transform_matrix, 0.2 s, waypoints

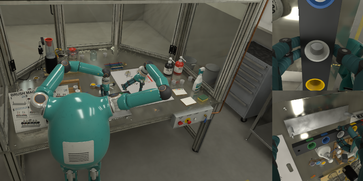R 244 -381 342, 4 41 -91, -20 90 39, 126, tips 0 -75 146, 12 74 147, -12 74 147. L 325 -187 199, 0 -1 -100, -95 -30 1, 43, tips 0 30 145, 12 -31 146, -12 -31 146. Base. Camera -1117 -80 1334, 79 -19 -58, -16 -98 11
right matrix: -0.979 -0.200 0.043 0.244 -0.165 0.898 0.408 -0.381 -0.120 0.392 -0.912 0.342; gripper: 0.126; thumb: 0.000 -0.075 0.146; index: 0.012 0.074 0.147; middle: -0.012 0.074 0.147
left matrix: 0.299 -0.954 -0.004 0.325 -0.954 -0.299 -0.010 -0.187 0.008 0.007 -1.000 0.199; gripper: 0.043; thumb: 0.000 0.030 0.145; index: 0.012 -0.031 0.146; middle: -0.012 -0.031 0.146
base: 0.000 0.000 0.000

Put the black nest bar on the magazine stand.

right matrix: -0.979 -0.200 0.043 0.244 -0.165 0.898 0.408 -0.380 -0.120 0.392 -0.912 0.342
left matrix: 0.266 -0.964 -0.005 0.315 -0.964 -0.266 -0.010 -0.195 0.008 0.007 -1.000 0.176; gripper: 0.029; thumb: 0.000 -0.002 0.132; index: 0.012 -0.003 0.138; middle: -0.012 -0.003 0.138
